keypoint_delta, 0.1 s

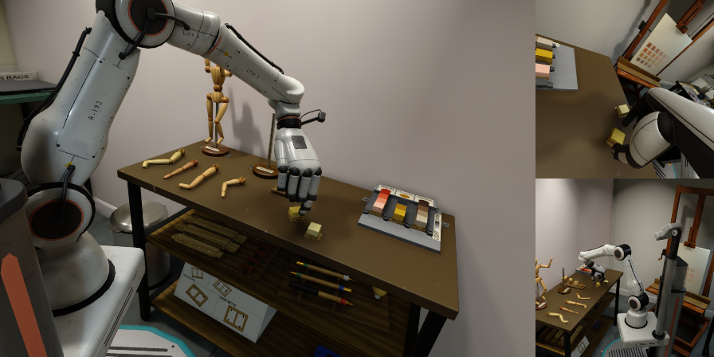R 125 397 714, 0 100 1, 31 1 -95, 25, tips 21 34 177, 21 99 178, 9 62 105, -14 57 94, -30 56 85. Base. Camera 450, 5 43 90, 99 -11 0

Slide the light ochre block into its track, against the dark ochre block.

R500513500501500495498500505t500504500i500494500m500500501r500500499l500500500
